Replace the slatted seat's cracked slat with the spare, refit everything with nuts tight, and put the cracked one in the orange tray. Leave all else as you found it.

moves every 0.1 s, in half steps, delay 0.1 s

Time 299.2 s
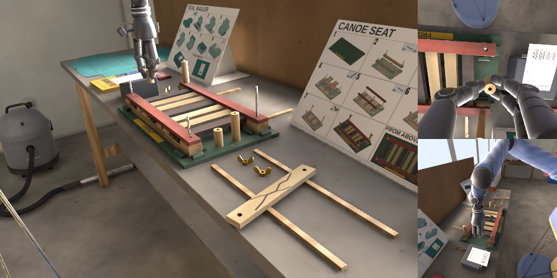C525 R445571546500600500450500587007t500485676i515515678m485515678e478451448

R482462475
R478478471
R483490479
R492496492
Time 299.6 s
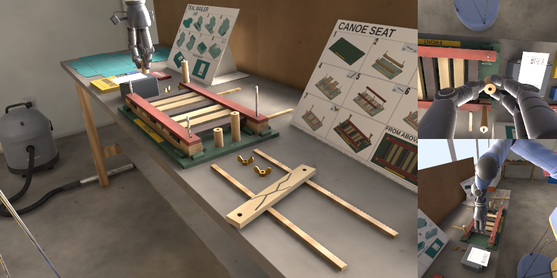C525 R441565541500600500450500587007t500485676i515515678m485515678e478448443

hold
hold
hold
hold
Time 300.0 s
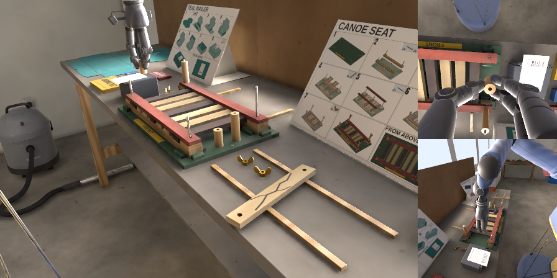C525 R441565541500600500450500587007t500485676i515515678m485515678e478448443

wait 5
R477498488502500501500
R456498475504500502500e508500486
R448498469504500502500
R452498470504500502500
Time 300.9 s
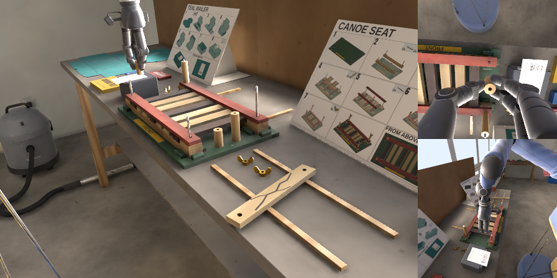C525 R436565537500600502450498587007t500485676i515515678m485515678e479447441

R467504481504500502500
R483510493503500503500
R494514499
R496514500
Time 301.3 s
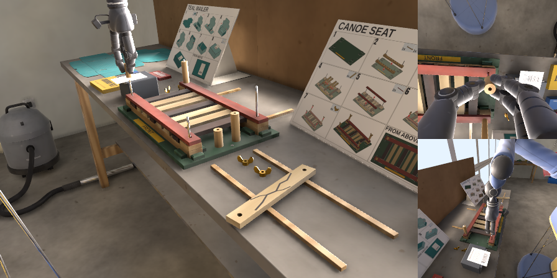C525 R430566534498600504450496587007t500485676i515515678m485515678e482449439

R496512500
R497512501
hold
hold
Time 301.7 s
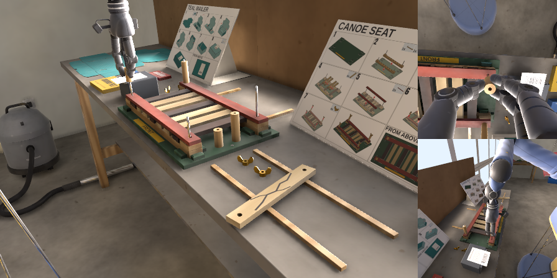C525 R430569534498600504450496587007t500485676i515515678m485515678e482451440

hold
R496518500
R496536500e507522509
R497544501e509528510
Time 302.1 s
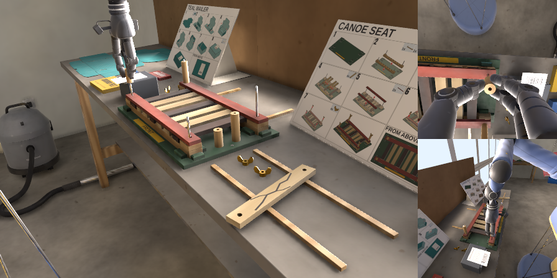C525 R430571534498600504450495587007t500485676i515515678m485515678e482452440

R498538499e508524508
R498530499
R497522501
hold
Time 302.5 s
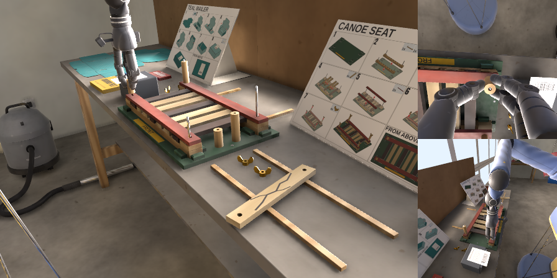C525 R430580534498600504450496586007t500485676i515515678m485515678e484457443

hold
R498498499
hold
hold
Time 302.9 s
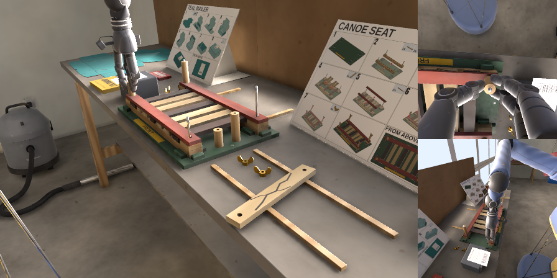C525 R430581534498600504450496586007t500485676i515515678m485515678e484458443

hold
Rt500509496i500493497m500493497
Rt500499500i500499500m500499500
Rt500499500i500501500m500501500
R497498501t500498500i500503500m500503500
Rt500497500i500504500m500504500
Rt500492500i500508500m500508500
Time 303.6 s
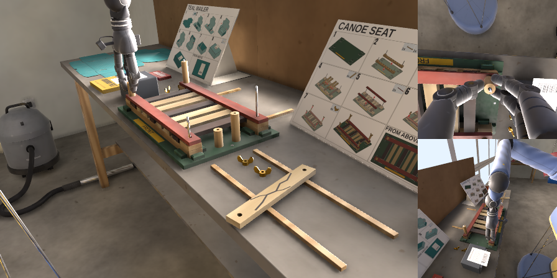C525 R430581534498600504450496587013t500482676i515518678m485518678e484458443

Rt500491500i500508500m500508500
R497494501
R497472501
R499448502498500499500i500501500m500501500
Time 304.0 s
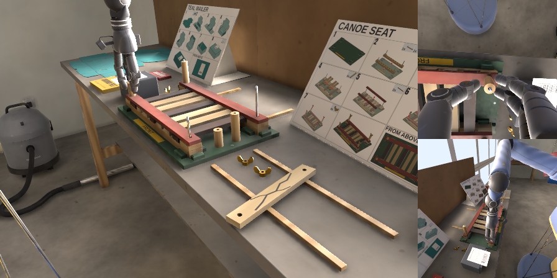C525 R430579534498600504450496587029t500473676i515526678m485525678e484457443

R502438510
R507446525499500497500e480466507
R522470549497500497500e475480528
R536488574e473498547
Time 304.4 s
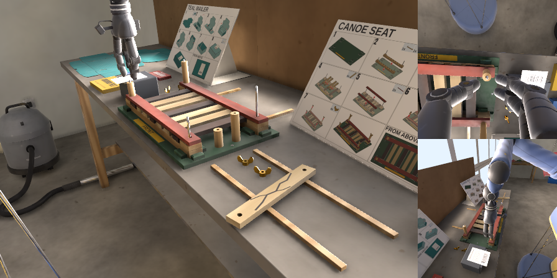C525 R433569539499600503450497587030t500473676i515526678m485526678e480450444

R549500599496500498500e469512563
R556504611e461516575
R560508618499500497500e455520583
R559506617e451522583
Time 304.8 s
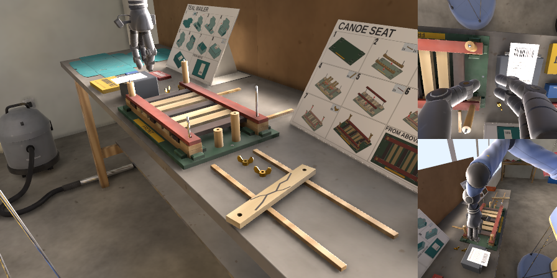C525 R445570561499600500450499587030t500473676i515526678m485526678e472453459

R554506608
R546510591502500496500
R532524566
R521540542
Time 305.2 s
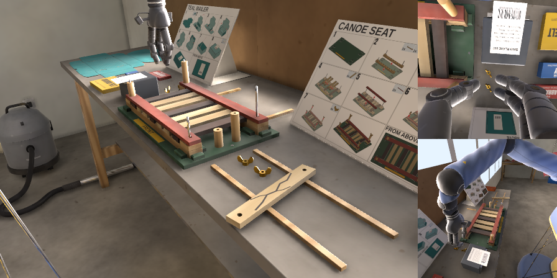C525 R455573580499600499450500587030t500473676i515526678m485526678e462458474

R509556519
R503566503e509544515
R496566498e507540514
R494556498
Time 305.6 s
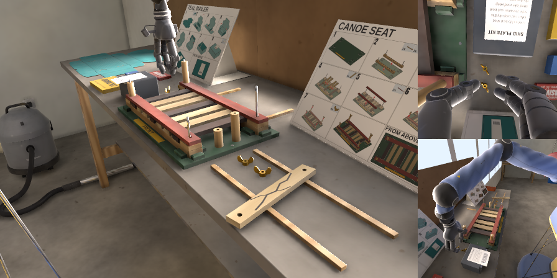C525 R456585582500600500450500587030t500473676i515526678m485526678e463466477

R496534498
hold
hold
hold
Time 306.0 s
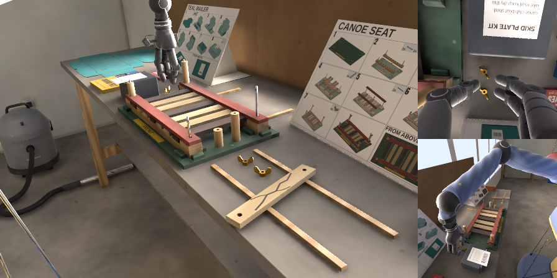C525 R456590582500600500450500587030t500473676i515526678m485526678e464469478

hold
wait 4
R499498497
hold
hold
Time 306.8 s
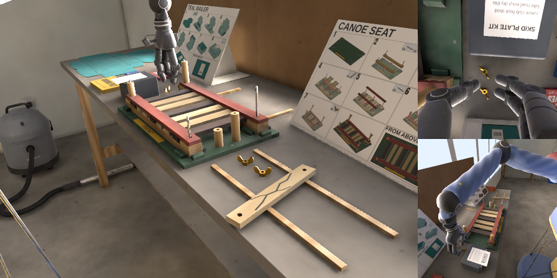C525 R456590582500600500450500587030t500473676i515526678m485526678e464469478

hold
R498514499500510500500t500504500i500495500m500495500
R499530497500518500500
R499540497500514500500t500504500i500495500
R498536499500506500500t500504500i500495500m500495500
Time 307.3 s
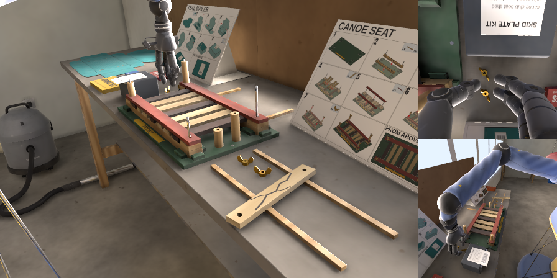C525 R456593582500600500456500590024t500476676i515523678m485522678e465472478

R498522499t500504500i500495500m500495500
Rt500504500i500495500m500495500
Rt500504500i500495500m500495500
Rt500504500i500495500m500495500
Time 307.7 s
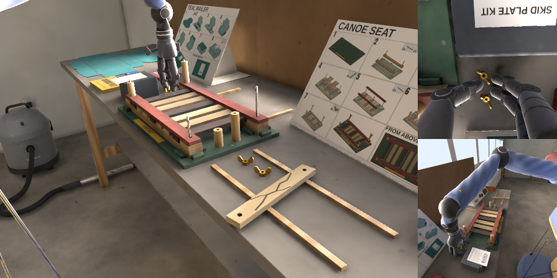C525 R456598582500600500458500591013t500481676i515516678m485516678e466476478

Rt500504500i500495500m500495500
Rt500504500i500495500m500495500
Rt500504500i500495500m500495500
Rt500504500i500495500m500495500
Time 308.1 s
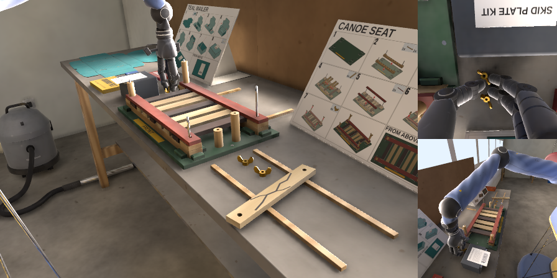C525 R457598582500600500458500591003t500485676i515511678m485511678e466476478

Rt500504500
Rt500504500
Rt500502499i500498499m500498499
Rt500508496i500492496m500493497
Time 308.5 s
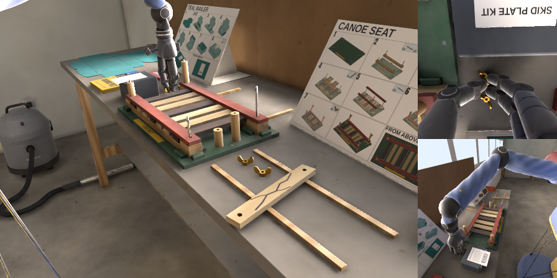C525 R457598582500600500458500591000t500489676i515508678m485507678e466476478

Rt500514492i500487493m500488494
Rt500516492i500486493m500488494
Ri500486494
R498494499
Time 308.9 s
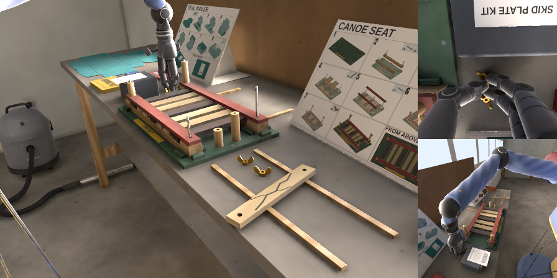C525 R456598582500600500458500591000t500492675i515506677m485502676e466476478

R498472499
R498448499
R498432499e488460497
R498428499
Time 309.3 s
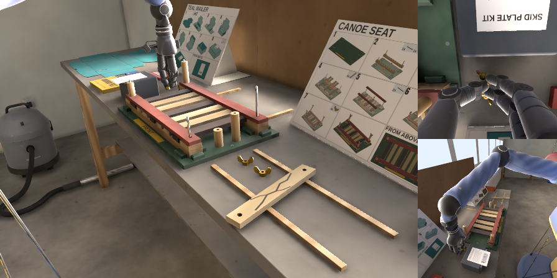C525 R456592582500600500458500591000t500492675i515506677m485502676e465470477

R498428499
R498432499498496499500
R497444492498478499500
R492460483500458500500e490458487
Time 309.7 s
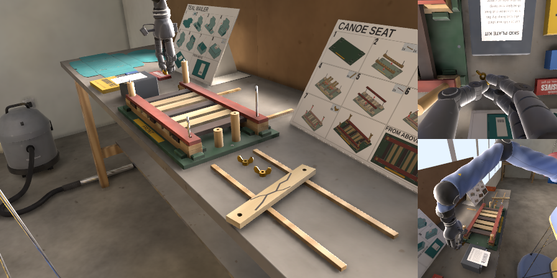C525 R456578582501600500455500589000t500492675i515506677m485502676e463461475

R491476470500430500500e493454480
R486484461499406502500e493450475
R484488456499392502500e491446475
R485488454499386502500e488442473
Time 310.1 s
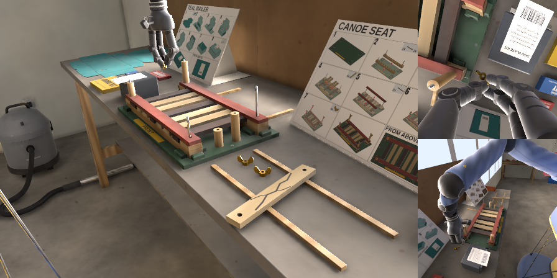C525 R454573575500600500415500553000t500492675i515506677m485502676e461450469

R486488452500386500500e485444474
R485488454500386500500e481444474
R484488456499386502500e475444476
R485486454499386502500e473442477
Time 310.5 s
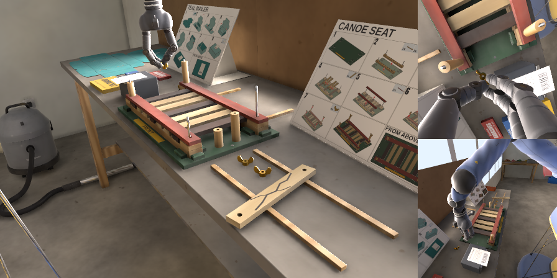C525 R452571566501600500403501474000t500492675i515506677m485502676e457436463

R485488454499386502500e471444477
R485488454500386500500e467444479
R484488456500386500500e465448480
R484486456500384500500e460446481
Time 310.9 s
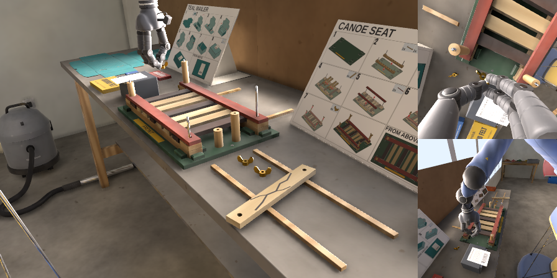C525 R449569556501600500454500411000t500492675i515506677m485502676e450424458

R485488454499386502500e457450484
R485488454499386502500e454450485
R484488456499388502500e456456485
R486488457500388500500t500513494i500485493e454458487
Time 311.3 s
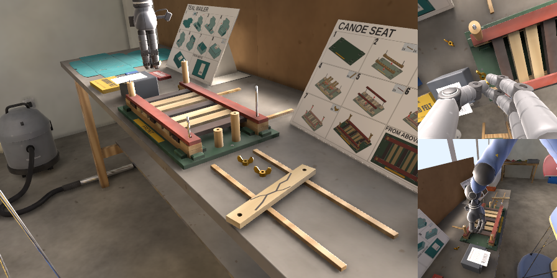C525 R446567547500600500534500406000t500492675i515506677m485502676e439413454

R486488457500390500500e453460488
R485488459499392502500e452462490
R485488459499392502500e451464492
R485488459499392502500e449466493
